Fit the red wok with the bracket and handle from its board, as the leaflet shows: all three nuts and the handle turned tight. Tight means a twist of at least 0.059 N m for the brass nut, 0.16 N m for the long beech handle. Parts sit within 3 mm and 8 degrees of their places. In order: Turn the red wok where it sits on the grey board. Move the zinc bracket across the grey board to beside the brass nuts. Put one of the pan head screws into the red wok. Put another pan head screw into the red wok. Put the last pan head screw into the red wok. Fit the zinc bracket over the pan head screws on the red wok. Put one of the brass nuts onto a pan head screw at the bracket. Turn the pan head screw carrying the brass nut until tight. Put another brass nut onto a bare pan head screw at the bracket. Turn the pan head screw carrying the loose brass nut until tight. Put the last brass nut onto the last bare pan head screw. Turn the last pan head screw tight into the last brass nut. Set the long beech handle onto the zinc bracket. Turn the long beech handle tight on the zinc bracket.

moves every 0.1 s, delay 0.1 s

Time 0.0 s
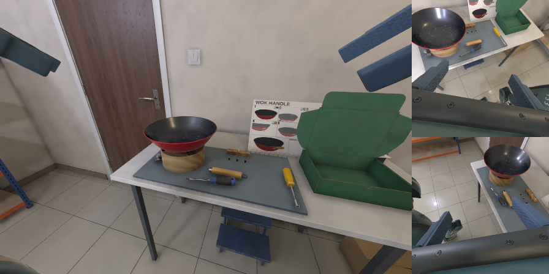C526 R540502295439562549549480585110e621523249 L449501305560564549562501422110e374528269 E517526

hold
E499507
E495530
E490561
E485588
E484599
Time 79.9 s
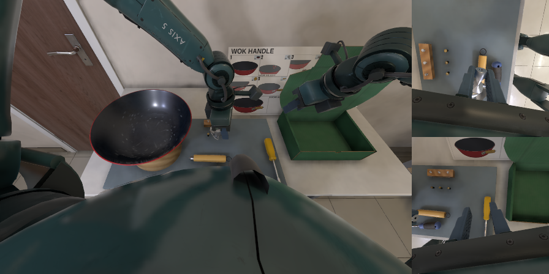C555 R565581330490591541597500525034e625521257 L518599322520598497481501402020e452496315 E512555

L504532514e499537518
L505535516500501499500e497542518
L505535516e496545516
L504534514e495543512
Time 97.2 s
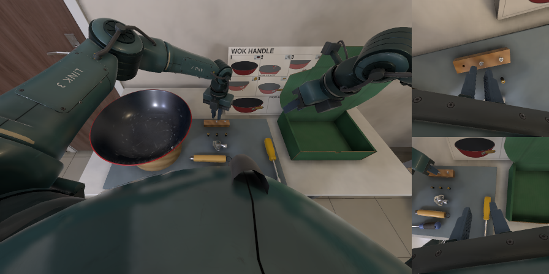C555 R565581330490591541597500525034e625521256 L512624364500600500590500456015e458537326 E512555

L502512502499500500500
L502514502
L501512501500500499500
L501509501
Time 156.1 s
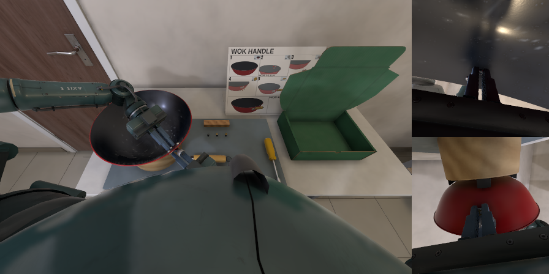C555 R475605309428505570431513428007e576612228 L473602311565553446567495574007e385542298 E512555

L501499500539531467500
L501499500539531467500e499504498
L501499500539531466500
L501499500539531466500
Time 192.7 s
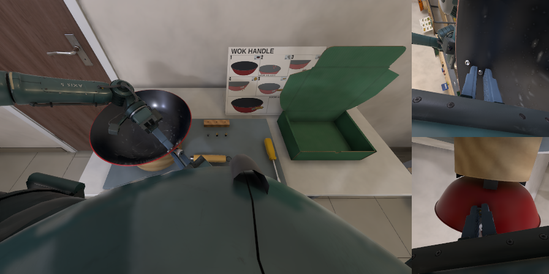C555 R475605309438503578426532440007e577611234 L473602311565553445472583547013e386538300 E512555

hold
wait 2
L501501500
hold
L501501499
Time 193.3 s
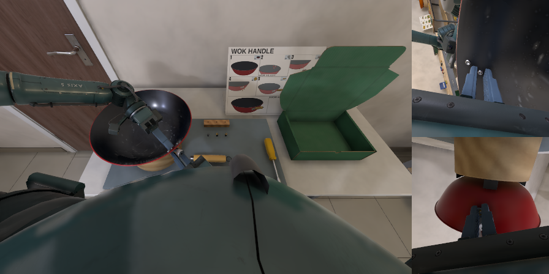C555 R475605309438503578426532440007e577611234 L473602311565553445471584547013e386538300 E512555

L501501499
R500500500500500500500 L500500500
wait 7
L501500499
L501501499
L500500500
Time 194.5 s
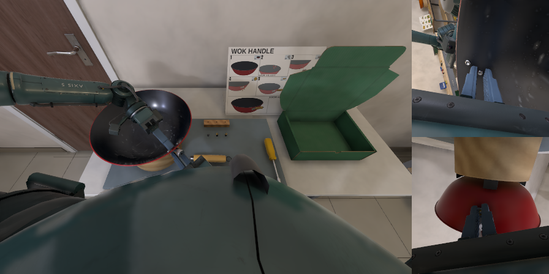C555 R475605309438503578426531440007e577611234 L473602311565553445471584547013e386538300 E512555

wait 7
L499500500
L499500500500500500487
L500500500
hold
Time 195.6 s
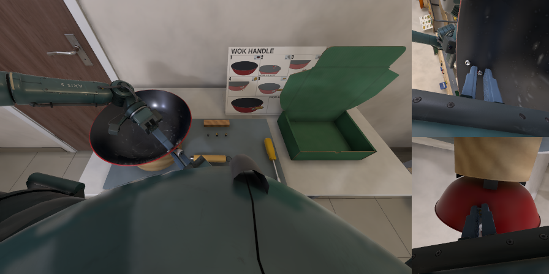C555 R475605309438503578426532440007e577611234 L473602311565553445471584547012e386538300 E512555

hold
L500500500503502498500
L500500500516513487500
L500500500530525475500
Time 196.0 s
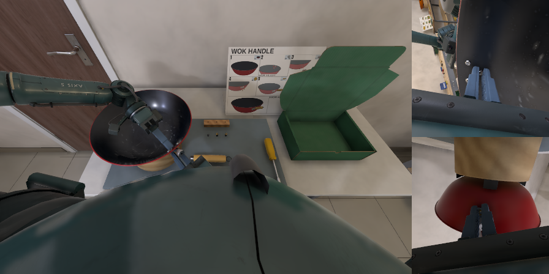C555 R475605309438503578426531440007e577611234 L473602311565553445473583548007e386538300 E512555

L501500500538531468500
L501500500539531467500
L501500500539531466500
L501500500539531467500
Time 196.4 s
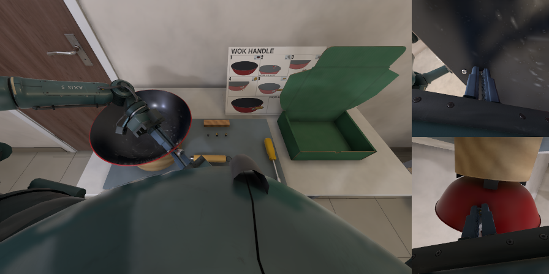C555 R475605309438503578426531441007e577611234 L473602311565553445530548582007e385542298 E512555

L501500500539531467500e499505498
L500500499539532467500
L500499499539532467500
L500499499539532467500
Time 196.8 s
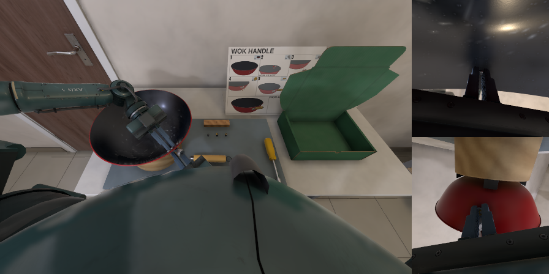C555 R475604309438502578426531441007e577611234 L473602311565553445573477564007e385544297 E512555

L500500499538532467500
L500500499538532467500
L500500499538531467500e499503498
L500500499539531466500
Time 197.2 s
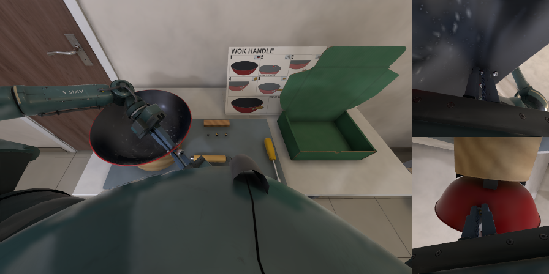C555 R475604309438502578426531440007e577611234 L473602311564553445563422498007e384548296 E512555

L500500499539531467500
L500500500538531467500
L500500500539532467500
L500501500539532467500
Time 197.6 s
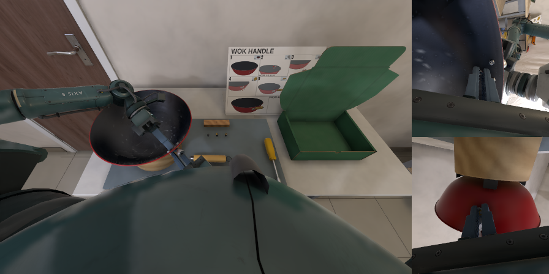C555 R475604309438502578426531440007e577611234 L473602311565553445507425435007e384550295 E512555

L500501500539531467500
L500501500539531467500e500503499
L500501500539531468500
L500501500540532467500
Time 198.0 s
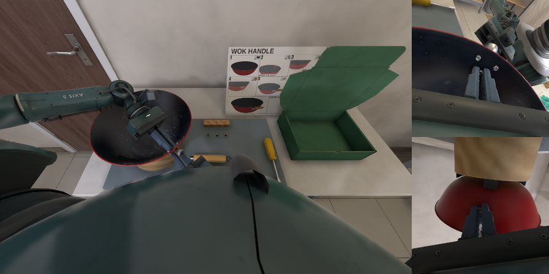C555 R475604309438502578426532440007e577611234 L473602311565553445445482418007e384552294 E512555

L500501500539531467500
L501500500539531467500
L501500500539532467500
L501500500537530470500
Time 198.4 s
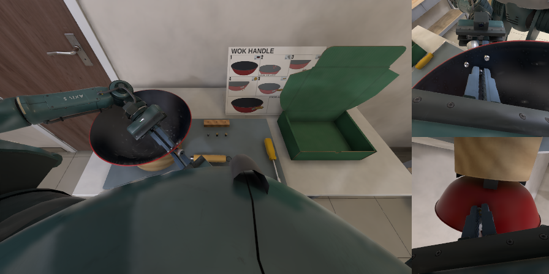C555 R475604309438502578426532440007e577611234 L473602311565553445425553462007e384555293 E512555

L501500500524519480500
hold
hold
hold
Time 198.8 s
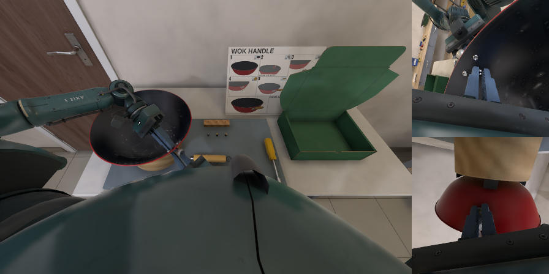C555 R475604309438502578426532440007e577611234 L473602311564553445439579506007e384557292 E512555

R500501500497498502500
R499501500494495505500
R499500500491493507500
R499500500489492509500
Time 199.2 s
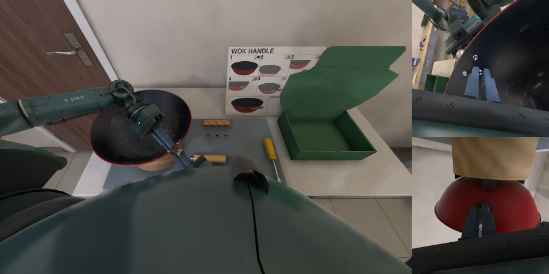C555 R475604309435503576427527437007e579610235 L473602311565553445439579506007e384557292 E512555

R499500499488491510500
R499500499488490510500
R499500499488491510500
R499500499488491509500
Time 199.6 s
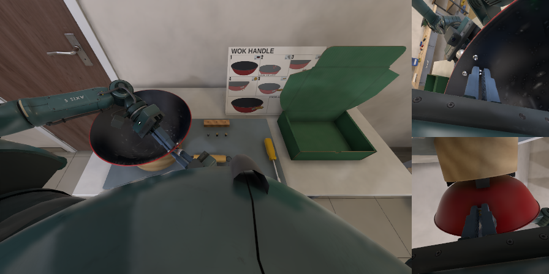C555 R475605309425506566434506425007e584607241 L473602311565553445439579505007e384557292 E512555

R499500499488491509500
R499499500488491509500
R499499500488491510500
R499499500489491510500
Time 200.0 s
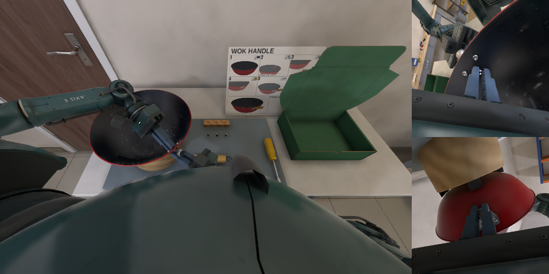C555 R475605308416506554446484418007e589603246 L473602311565553445439579505007e384557292 E512555

R499499499489491509500
R499499499488491509500
R499499499488491510500
R499498499489492510500
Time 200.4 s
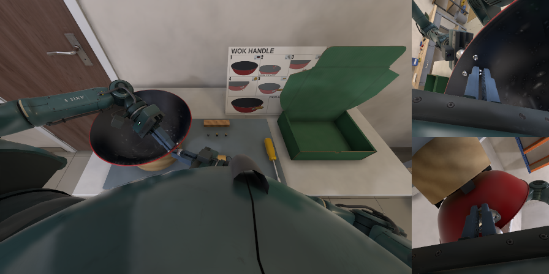C555 R475605308409502542461463416007e592600252 L473602311565553445439579505007e384557292 E512555

R499498499491493508500
R499498500493494506500
R499499500496496504500
hold
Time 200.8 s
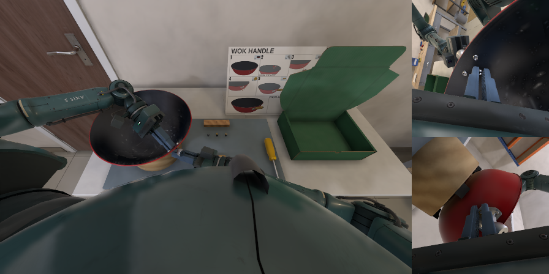C555 R475605308405496532475447419007e593598255 L473602311565553445439579505007e384557292 E512555

hold
R499499500500500500510
R499499500500500500505
hold
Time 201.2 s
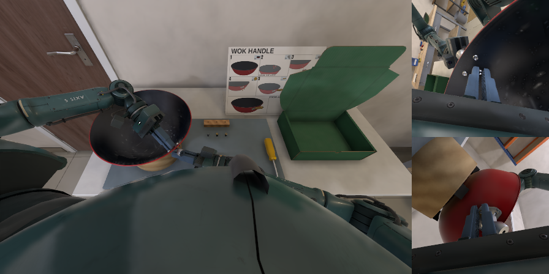C555 R474604307405495531477446419010e593597256 L473602311565553445439579505007e384557292 E512555

hold
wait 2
R503500498 L500500499500500499510
R507500495 L499499500500500500508
R516500489503498499500 L496497503498498502500
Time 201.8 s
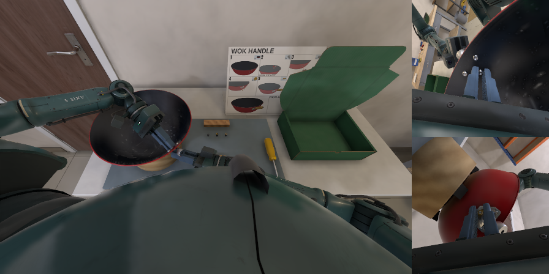C555 R475604307405495531477446419012e593597256 L473602311565553445440580505013e384557292 E512555

R523500486506496497503 L493494506494495506509
R522503492513490495500 L491492506483487514500e497490500
R517506500520484492503 L491492504473478523500
R513508507524481490500e506473531 L494494501466472529500
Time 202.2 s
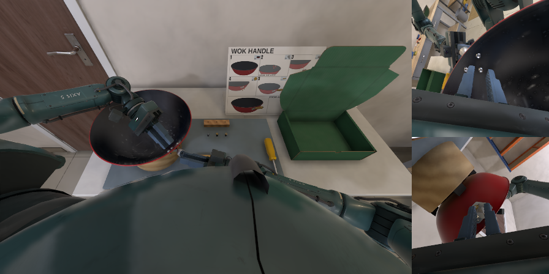C555 R483604303403496523481455413015e601592255 L471600313565553445432572490024e383554292 E512555

R513509508525481489500e501475530 L498496498462470532500
R512509508524481489500e499473531 L499497497461469533500
R512508509524481488504e497471531 L499497497461468533500
R511507511523481488500e494473528 L500497497461468532500
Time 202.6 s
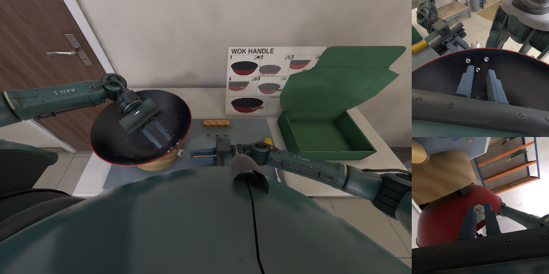C555 R488608305400509496503491400016e603581268 L469598312564553445428517432024e382551292 E512555

R511508512524481487500 L500497497461468533500
R510509514524482487500 L500497497461469533500
R510509515524483488505 L499496498462469532500
R510509516524482488500 L499496497461468533500
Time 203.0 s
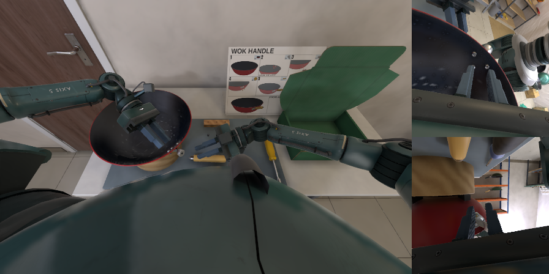C555 R493612310408532476532522408020e600569279 L469596311565553445475447419024e381548291 E512555

R510509517524482488500 L499497497461469533500
R511510519524481488500 L500497497461469533500
R512511519523481488504 L500497498461468533500
R511510520523481488500 L500497497461468533500e499492500
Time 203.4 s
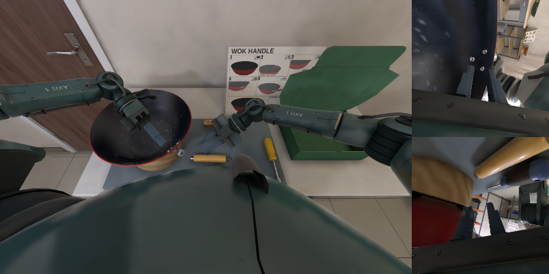C555 R498616318424558469560543433025e594560288 L469595310564553445540415465024e380546291 E512555

R511509520522481488500 L500497497461469532500
R511509521522480488500 L499498499461469533500
R511509522522479487500 L499499500461469533500
R510509523522479487500 L500500500461468533500
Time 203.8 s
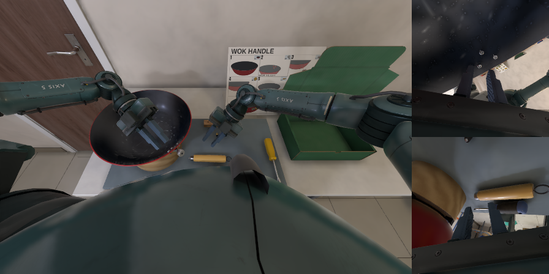C555 R503620327446580473583546469029e586553294 L469594309565553445576446537024e380544291 E512555

R510508524522480487500 L500500500461468533500
R510508524521480487500 L499500500461469533500
R510507525521480486500 L499500501461469533500
R510507525521479487500 L500500500462469533500e501492503
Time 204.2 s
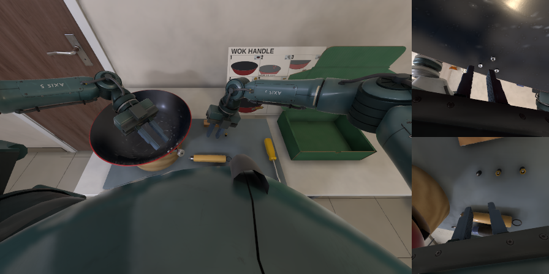C555 R508624337470595489594531511029e578546298 L468594309565553445555517582024e380542291 E512555

R510506525520479487500 L500500500462468533500
R508505521516483489500 L500499500461468533500
R505503515512488492500 L499500500463471531500
R503502508506494496500 L500500500477482519500
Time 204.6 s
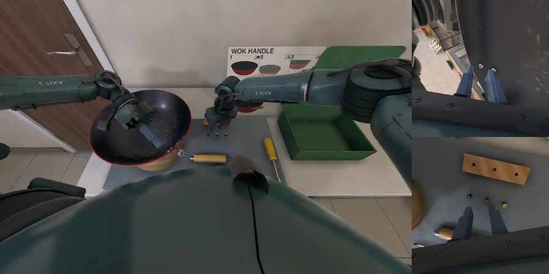C555 R512626347489599510590506544029e572542300 L468593309565553446494575566024e380540292 E512555

L501500500492493507500
L500500500
L500500500500500500500
R500500500
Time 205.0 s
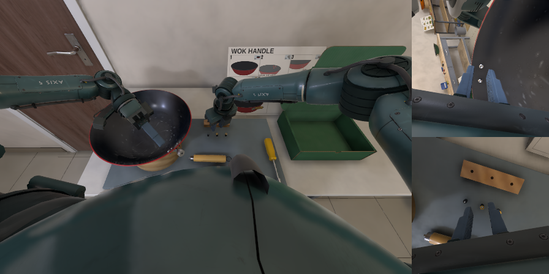C555 R513627349492599514587500549029e571541300 L468593309565553445471583547024e381539292 E512555

R500501500500500500494 L500500500
R501507500
R501514499501500500489
R501517499
R500515500
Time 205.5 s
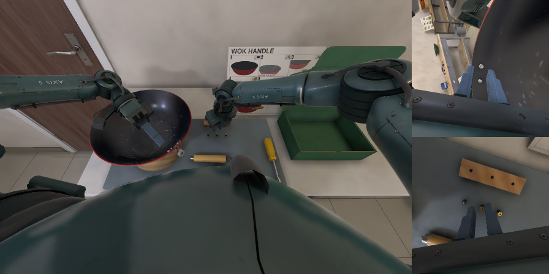C555 R513630349492599515587500549017e571543300 L468593309565553445471584547024e381539292 E512555

R500512500
R500509500
R500506500
R500502500500500500497
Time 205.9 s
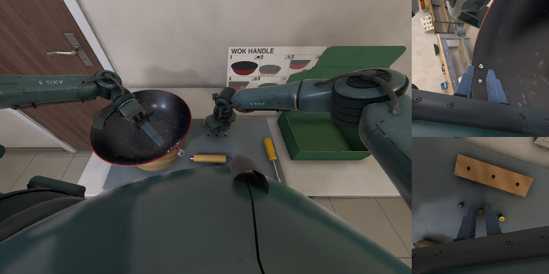C555 R513635349492598515587500548017e570546300 L468593309565553445471584547024e381539292 E512555

R500500500500500500497
R500499500500500500486
hold
hold
